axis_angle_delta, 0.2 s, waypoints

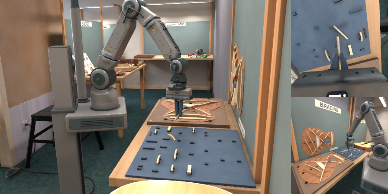R 410 -228 102, 0 0 -100, -86 51 0, 6. Base. Camera 134 -1399 482, 10 97 -24, 99 -11 -3

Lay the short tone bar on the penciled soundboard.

position: 1.1 5.2 0.1; rotation: 0.01 0.01 -1.00 5.5; gripper: 0.0
base: 0.0 0.0 0.0
